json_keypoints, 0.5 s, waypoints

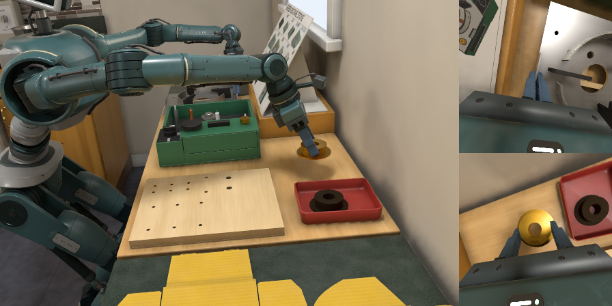R 669 -363 83, 42 -7 -90, -17 -99 0, 58. L 569 277 40, -3 -34 -94, -100 7 1, 3. Base. Camera 407 -1280 506, 7 91 -41, 99 -11 -8
{"right": {"points": [617.7, -354.2, 191.3, 675.1, -324.5, 83.0, 661.9, -401.1, 82.9]}, "left": {"points": [572.3, 318.2, 152.3, 556.9, 278.3, 39.6, 580.3, 276.6, 39.5]}, "base": [0.0, 0.0, 0.000]}

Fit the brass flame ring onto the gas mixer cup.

{"right": {"points": [571.0, -279.6, 255.6, 628.0, -255.0, 147.5, 615.6, -321.6, 147.0]}, "left": {"points": [572.0, 317.9, 151.1, 558.3, 277.8, 38.4, 578.3, 276.3, 38.2]}, "base": [0.3, 0.2, 0.000]}
